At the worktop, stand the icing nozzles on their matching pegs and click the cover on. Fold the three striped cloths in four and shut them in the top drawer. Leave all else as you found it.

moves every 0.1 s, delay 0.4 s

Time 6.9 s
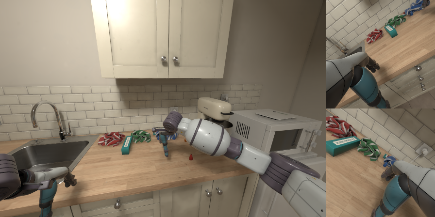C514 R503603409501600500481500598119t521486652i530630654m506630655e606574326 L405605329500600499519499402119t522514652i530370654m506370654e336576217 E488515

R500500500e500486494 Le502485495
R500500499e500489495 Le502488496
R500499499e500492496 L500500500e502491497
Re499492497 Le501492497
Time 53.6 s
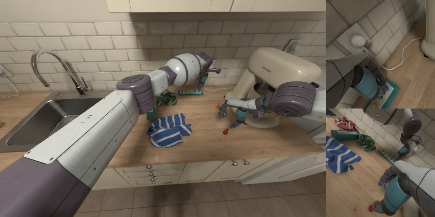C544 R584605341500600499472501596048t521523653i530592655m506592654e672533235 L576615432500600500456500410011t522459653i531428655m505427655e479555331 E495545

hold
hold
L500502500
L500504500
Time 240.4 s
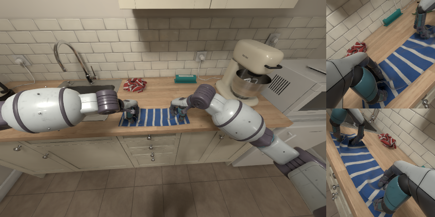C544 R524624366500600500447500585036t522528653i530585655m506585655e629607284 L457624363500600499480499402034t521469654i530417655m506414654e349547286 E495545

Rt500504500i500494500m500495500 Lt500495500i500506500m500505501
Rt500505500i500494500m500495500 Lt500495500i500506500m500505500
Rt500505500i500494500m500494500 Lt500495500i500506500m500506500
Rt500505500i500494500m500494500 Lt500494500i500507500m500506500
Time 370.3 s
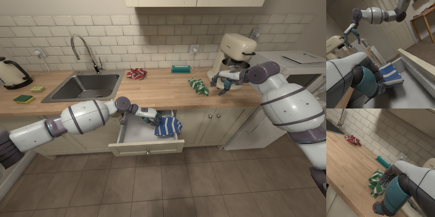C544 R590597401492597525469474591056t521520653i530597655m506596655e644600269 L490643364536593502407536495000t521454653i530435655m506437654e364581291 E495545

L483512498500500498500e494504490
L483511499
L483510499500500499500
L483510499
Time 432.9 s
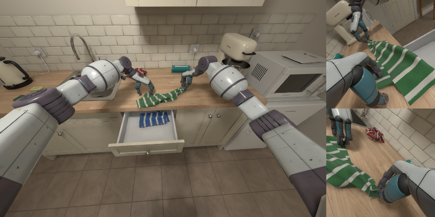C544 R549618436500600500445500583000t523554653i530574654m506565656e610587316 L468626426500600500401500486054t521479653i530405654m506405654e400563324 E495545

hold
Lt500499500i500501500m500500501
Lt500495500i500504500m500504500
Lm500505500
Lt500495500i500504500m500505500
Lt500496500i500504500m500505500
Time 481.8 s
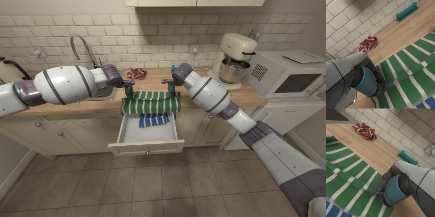C544 R518617410500600500490500599000t522547653i530565654m505563653e603600312 L444618407499600500498500400000t520454654i529438654m505440654e361548300 E495545

R500496500 L500495500
R500490500 L500490500
R500483500500499500500 L500484499
R500481499 L500481498
R501480498 L500479498
R501481497500499500500 L501480497
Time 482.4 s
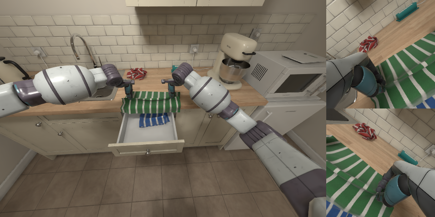C544 R518615410500600500490500599000t522547653i530565654m505563653e603599312 L444616407499600500498500400000t520454654i529438654m505440654e361548299 E495545

R501481497e503490505 L501482496
R500481497 L500482496
R500482497 L500482496500499499500e497490497
R500485496500499499500 L501484495e497490497
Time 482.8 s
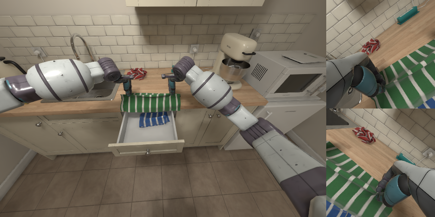C544 R519607409500600500489500599000t522547653i530565654m505563653e604596314 L444608406499600500498500400000t520454654i529438654m505440654e360545299 E495545

R501484495 L501484494
R501485493 L500485492
R501484490 L500484490
R501484487499499500500 L501485487
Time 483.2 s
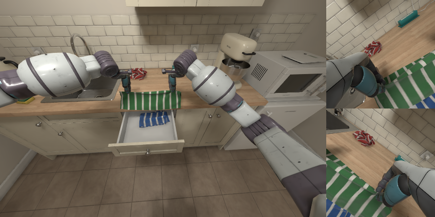C544 R519600408500600501488499599000t522547653i530565654m505563653e604593316 L444601404500600500499500400000t520454654i529438654m505440654e359541298 E495545

R501486485 L502485484
R501487484 L502486483
R502490482 L502489483
R502492483500499500500 L502493483e494494493
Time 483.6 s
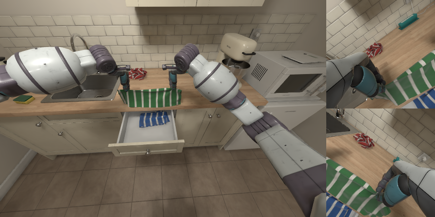C544 R519594404500600500487500599000t522547653i530565654m505563653e606591317 L444594400500600500499500400000t520454654i529438655m505440654e357539296 E495545

R502497483 L502497482e493495492
R502500483 L501500482
R501504481 L501504482
R501507481499499500500e510503491 L502507481
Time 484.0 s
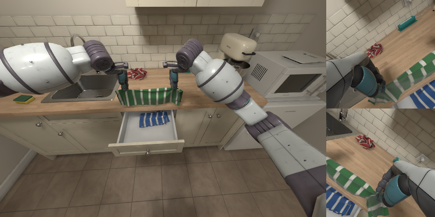C544 R519589397500600501486499599000t522547653i530565654m505563653e608590316 L445590393500600500499500400000t520454654i529438655m505440654e354537293 E495545

R502511481 L502511481
R503511483 L502512483
R501513486500499500500 L502514487
R501513491 L501513491
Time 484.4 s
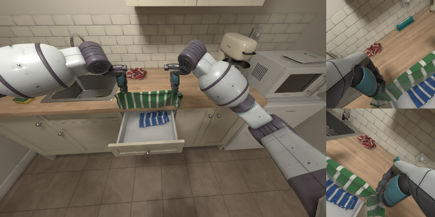C544 R520589389500600501486499599000t522547653i530565654m505563653e610591314 L446590386500600500499500400000t520454654i529438655m505440654e352536290 E495545

R501516494 L500515494
R500516496 L500517496
R500517497 L500517497
R500516499 L500515498e499502499
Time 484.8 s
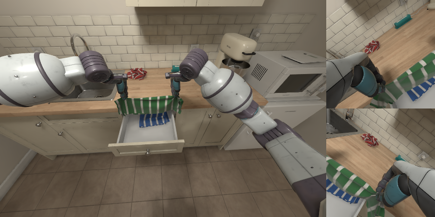C544 R520595383500600501484499599000t522547653i530565654m506563653e614595308 L446596379500600500499500400000t520454654i529438655m505440654e349539286 E495545

R500514499 L500514499e500502500
R500510499 L500510500
R500505500 L500505500
hold
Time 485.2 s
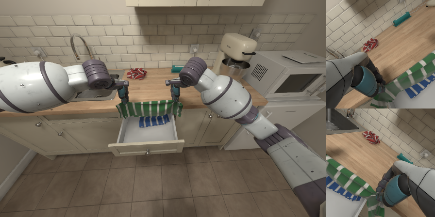C544 R521602381500600500484500599000t522547653i530565654m506563653e616598305 L446603377500600500499500400000t520454654i529438655m505440654e349542286 E495545

hold
hold
hold
hold
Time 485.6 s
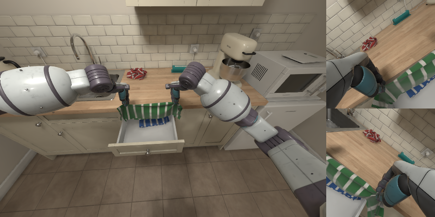C544 R520605381500600500484500599000t522547653i530565654m506563653e616599304 L446605377500600500499500400000t520454654i529438655m505440654e349543286 E495545

hold
hold
hold
hold
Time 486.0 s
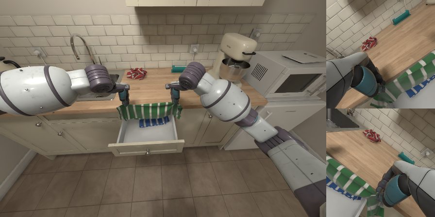C544 R520605381500600500484500599000t522547653i530565654m506563653e616599304 L446605377500600500499500400000t520454654i529438655m505440654e349543286 E495545

hold
hold
hold
hold
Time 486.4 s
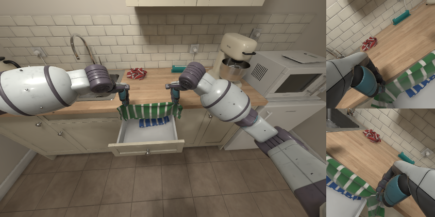C544 R520605381500600500484500599000t522547653i530565654m506563653e616599304 L446605377500600500499500400000t520454654i529438655m505440654e349543286 E495545

R500501504 L500502504
R500503509499500500500 L499504508499500500500
R499506514 L498506513
R498507517498500500500 L498506517499500500500
R498507518 L499507518499500500500
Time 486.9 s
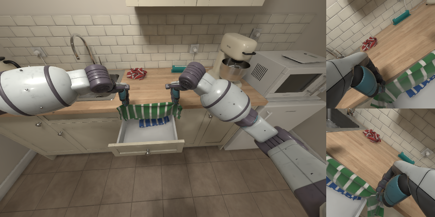C544 R520605381500600500484500599000t522547653i530565654m506563653e616599304 L446605377500600500499500400000t520454654i529438655m505440654e349543286 E495545

R499506518499500499500 L499506517498500500500
R499506518499500499500 L498506516
R499506518499500500500 L498506517499499500500
R499506518499501500500e494496506 L498507517499499500500e508499510
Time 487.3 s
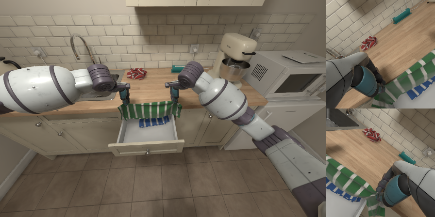C544 R520607387500600498484502599000t522547653i530565654m506563653e613599306 L446608383500600498499498400000t520454654i529438655m505440654e352544289 E495545

R499506518498500500500 L499506516499500500500
R498505518498500500500 L499505516498500500500
R498506518498499500500 L498507516497499501500
R498505519498499500500 L498506516498499500500
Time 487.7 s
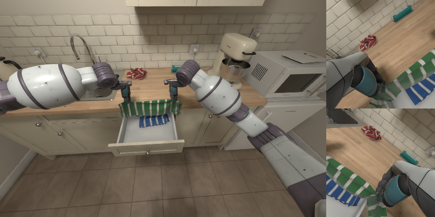C544 R520610395501600496484504599000t522547653i530565654m506563653e610598309 L445611390500600496500496400000t520454654i529438655m505440654e355545293 E495545

R499505519498499499500 L499505516498499500500
R498506518498500499500 L499505515498499500500
R498505518498500500500 L499505515497499500500
R498505518498499500500 L498505516497499500500
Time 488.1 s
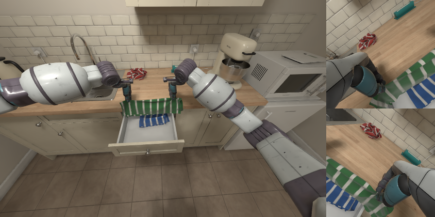C544 R519613403501600492483508598000t522547653i530565654m506563653e605597313 L445613397500600492500492400000t520454654i529438655m505440654e359545298 E495545

R498505518498499499500 L498504516498499500500e510498511
R498505519498499499500 L499504516498499500500
R499504519498499500500 L498504515498499500500
R498503519498499500500 L499504515498499500500
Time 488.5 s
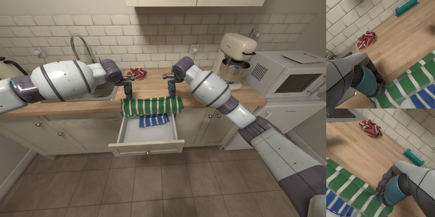C544 R519615410502599488483512598000t522547653i530565654m506563653e600595317 L444616403500599488502488401000t520454654i529438655m505440654e363547302 E495545

R498504519498499499500 L499504515498499500500
R498503519498499499500 L499504516498499500500
R499503519498499500500e488489509 L498504516498499500500
R498504518498499500500 L498504515498499500500
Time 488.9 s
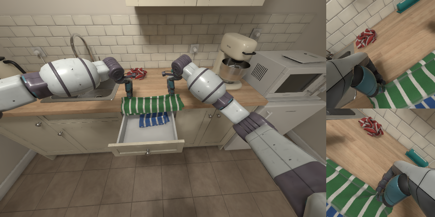C544 R518616418503599484481516597000t522547653i530565654m506563653e595593321 L444617409501599484503484401000t520454654i529438655m505440654e368546306 E495545

R498503519 L499503515498499500500
R498505518499499499500 L499504515498499500500
R498503519499499499500 L499503516498499500500
R498502519498499500500 L499502516
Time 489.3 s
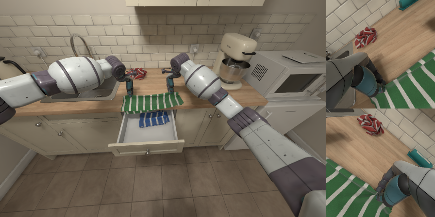C544 R518618426504598480480520596000t522547653i530565654m506563653e589589325 L443619416501598480504480402000t520454654i529438655m505440654e373547311 E495545

R498503519498499500500 L499504515498499500500
R498502519499499499500 L499503515498499500500
R498502519499499499500 L499502516498499500500e516498511
R498502517499499499500 L499502514
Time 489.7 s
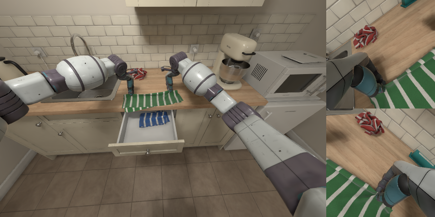C544 R517620433505597478479523595000t522547653i530565654m506563653e584586328 L443621422501597477505477403000t520454654i529438655m505440654e378548314 E495545

R498501515 L499502513499499501500
R499501512500499500500 L499502510
R499501509 L500501507499499500500
R500500505500500500500
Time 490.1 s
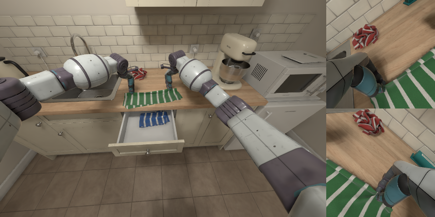C544 R517621441506597475478526594000t522547653i530565654m506563653e575581333 L443622428502597474507474404000t520454654i529438655m505440654e384549318 E495545

L500500501
hold
hold
Li500511496m501504498
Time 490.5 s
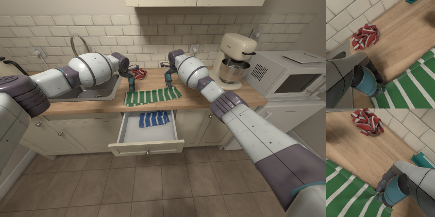C544 R516622446506596473477528593000t522547653i530565654m506563653e569576335 L443623433502596472508472404000t520454654i529438655m505440654e389549321 E495545

Rt501505498i500499499m500504500 Lt502490496i500503498m501497499
Rt500492500i500512501m500515501 Lt501505499i500485502m500484500
Rt500483501i500519501m500516501 Lt501515499i500477500m500476500
Rt500481501i500520501m500518501 Lt501517500i500476501
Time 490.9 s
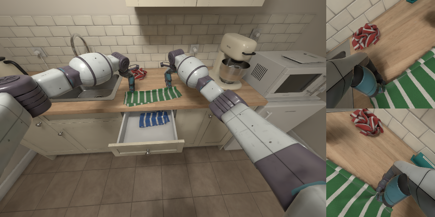C544 R516621446506596473477527593000t522547653i530565654m506563653e569577336 L443623433502596472508472404000t520454654i530438655m505440654e389549321 E495545

Rt500488501i500512501m500512501 Li500483499m500487501
Ri500504500 Lt500506500i500494499m500495500
Li500500499
hold
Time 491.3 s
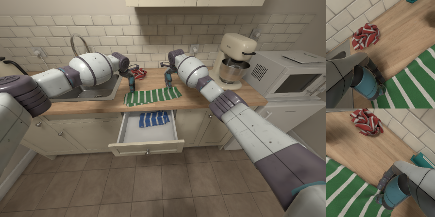C544 R516621446506596473477527593026t522534653i530582655m505579654e569577336 L443623433502596472508472404026t521465653i530419655m506419654e389549321 E495545

hold
hold
hold
R500497501501500500500 L500496501501500500500
R499493502502500500500 L499492502502501500500
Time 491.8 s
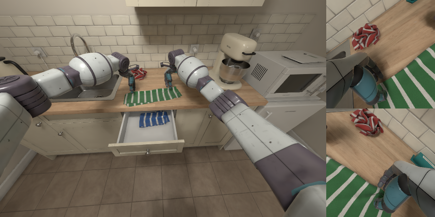C544 R516621446506596473477527593036t522530654i530586655m505586655e569577336 L443623433502596472508472404036t521471653i530414655m506414654e389549321 E495545

R500488502503500500500 L499487502503501500500
R500486501504500501500 L498486501504501500500
R501486500504498501500 L497486500505503500500
R503487498505497502500 L496486498505507500500
R506486497505495502500 L494487496506511499500
R511486495505493502500 L489487494506513499500e477496485
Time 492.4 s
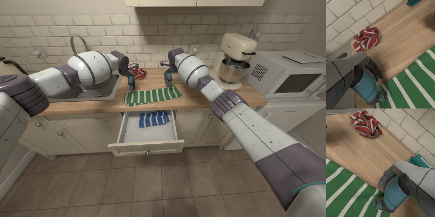C544 R516618447506597477477524594036t522530654i530586655m505586655e571576335 L443619434502597476507476403036t521471653i530414655m506414654e387547320 E495545

R517486493505492503500e529504492 L485488490506515499500e474496482
R522487491505492503500 L481487488506515499500
R527487489505493503500 L477488485506515498500
R529488487505493503500 L475489483505515498500
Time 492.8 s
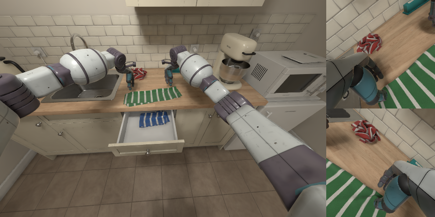C544 R518612447505599484471517594036t522530654i530586655m505586655e578578333 L440613433500599484495484401036t521471653i530414655m506414654e380546315 E495545

R531489487505493503500 L473491483505514498500
R530489488504494502500 L475492484504513499500
R525493490502495502500 L479495486503510499500
R518495493502496502500 L485496490502507499500
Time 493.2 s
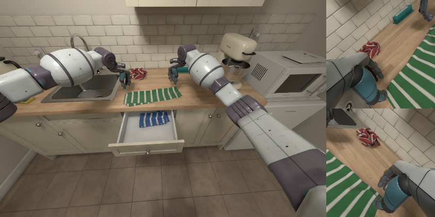C544 R527607443503600493460508591036t522530654i530586655m505586655e592582327 L432608428499600493474493404036t521471653i530414655m506414654e367546306 E495545

R510498496 L491499495
L497500499500501499500
Le500497501
hold
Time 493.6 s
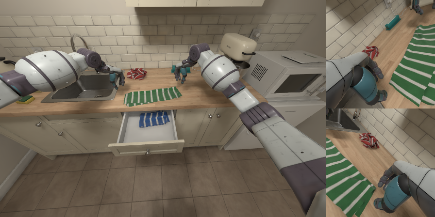C544 R538602438501600500452501588036t522530654i530586655m505586655e603584322 L422605423499600500458500409036t521471653i530414655m506414654e359548297 E495545

hold
R492500495501499500500 L501500498501499500500
R482501490502499501500 L503501497503497499500
R471502484503498502500 L505502496504495499500
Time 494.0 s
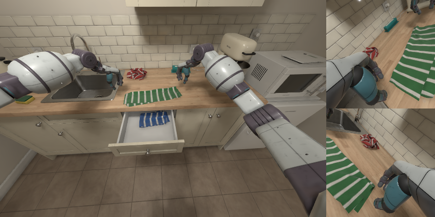C544 R540602437500600500452500587036t522530654i530586655m505586655e604584321 L421605422500600500456500410036t521471653i530414655m506414654e358547297 E495545

R465502480504498503500e499512494 L506502496505494499500
R463503479504498503500e499512494 L506502495506494499500
R464503480504498503500 L506503494506493498500
R464505481504497503500 L506504494506493498500
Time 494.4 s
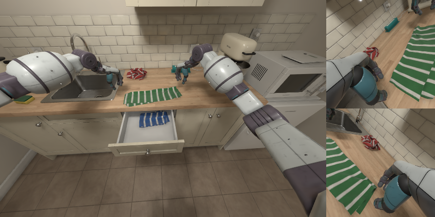C544 R536602436500600502451498587036t522530654i530586655m505586655e604585320 L421605421501600502458502409036t521471653i530414655m506414654e357547295 E495545

R464504482504497504500 L506504495506494498500
R465505483504498503500 L505505495506494499500
R465505483504498503500 L505505495506493499500e495505493
R466505484504497503500 L505504495506493498500e496505493
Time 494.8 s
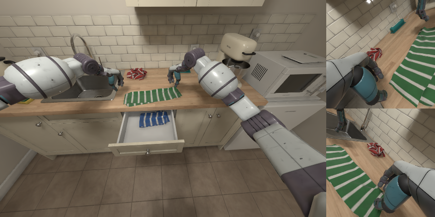C544 R521603428496600508448491585036t522530654i530586655m505586655e603591318 L424606420502599510467510406036t521471653i530414655m506414654e354548292 E495545

R467506485504497503500 L505505494506494498500
R467504486505498504500 L505504494506494499500
R468508486504498503500 L504507493505493499500
R468506488504498503500 L504506494505493499500
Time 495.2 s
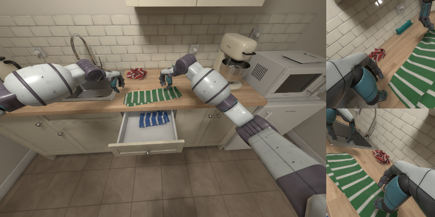C544 R504605420490599514446483582036t522530654i530586655m505586655e598598316 L426607417503598520478520405036t521471653i530414655m506414654e351551288 E495545

R468506489504498503500 L504505495505493499500
R466508488504498503500 L504507494504492500500
R464507488504498503500 L504506493504492500500
R464508489503498503500 L504507492503492500500
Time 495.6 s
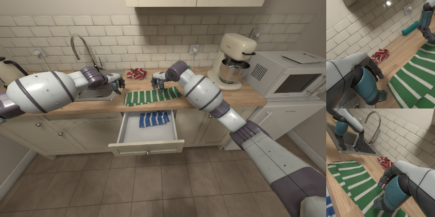C544 R489607415486597520444475579036t522530654i530586655m505586655e592604315 L428610415503596528488528405036t521471653i530414655m506414654e350556285 E495545

R464510489503498502500 L504509492503492500500e502509501
R465510490503498502500e482510499 L503508493503491501500
R468511491503498503500 L503509494503491501500
R474509493503498503500 L503508495503491501500
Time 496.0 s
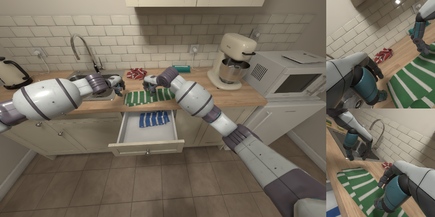C544 R474610411481595525443469576036t522530654i530586655m505586655e584610313 L429612413500594534499534406036t521471653i530414655m506414654e351561284 E495545

R480512494503498503500 L503510495503492500500
R487509496503498502500 L502508496502493500500
R493509498502499502500 L501508498502495501500
R497509499 L502508499
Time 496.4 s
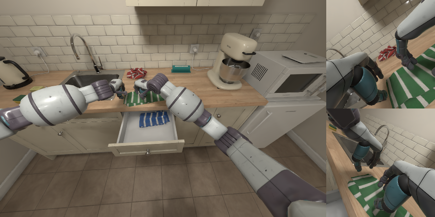C544 R462613407478593528442464573036t522530654i530586655m505586655e578612313 L430614410496593537509537408036t521471653i530414655m506414654e352564284 E495545

R499510500 L501510499
R499508500 L500508500
R499507500 L500508500
R499505500 L500507500
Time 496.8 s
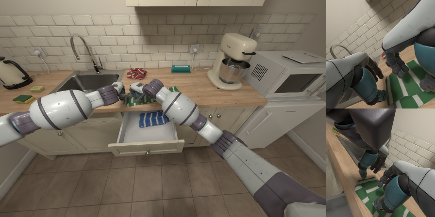C544 R455618406474592531441460570036t522530654i530586655m505586655e575617310 L431619409492591540518541411036t521471653i530414655m506414654e354569285 E495545

R500503500 L500504500
R500502500 L500502500
hold
hold
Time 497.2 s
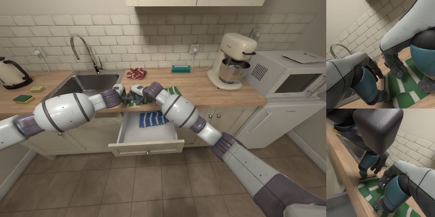C544 R455622406474592531441460570036t522530654i530586655m505586655e574618309 L431622408491591540518541411036t521471653i530414655m506414654e355571285 E495545

hold
L500500500500502500500
Rt499499500 L501500499500505500500
L501500498500509499500e493492493
Rt499498500 L502501497500511499500
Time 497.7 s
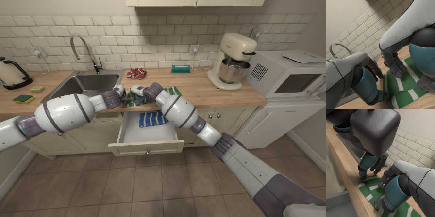C544 R455622406474592531441460570035t522531653i530586655m505586655e574618309 L431623408491591540518541411036t521471653i530414655m506414654e355571285 E495545

L502500497500512500500
L502501496499511500500
Rt500498500 L502500496499509499500
L504500496500506499500
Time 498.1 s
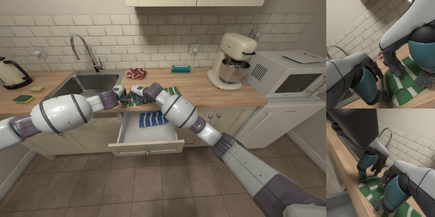C544 R455622406474592531441460570035t521530653i530586655m505586655e574618309 L432623408496591541508541409036t521470653i530414655m506414654e352569283 E495545

L504500495500504499500
L504500495500504499500
L504500494500504500500
L505500493500504500500
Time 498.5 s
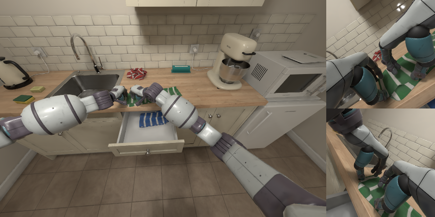C544 R454622406474592531441460570035t521530653i530586655m505586655e574618309 L434623406501592540497540409036t521470653i530414655m506414654e349567280 E495545

Rt500497500 L505500493500504500500
L504500494500503500500
L503500495500502500500
R500501500 L502500496500502500500
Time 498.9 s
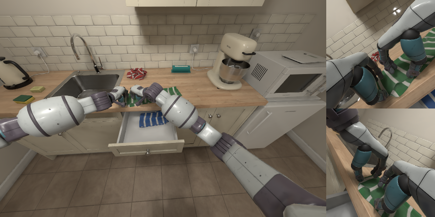C544 R455622406474592531441460570035t521530653i530586655m505586655e574618309 L435623403504591540492540409036t521470653i530414655m506414654e348566278 E495545

Rt500498501
hold
hold
R500497500 L500497501
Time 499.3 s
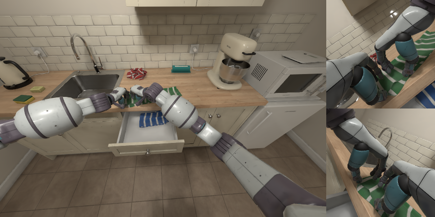C544 R454622406474592531441460570036t521530653i530586655m505586655e574618309 L437623401505591540488541409036t521470653i530414655m506414654e347566277 E495545

R500493500 L500492500e498493501
R501487501 L499487500e497490500
R503484500t500501500 L497484499
R508481500500501499500 L495481500498502500500
R515482499499502498500 L492482499496504500500
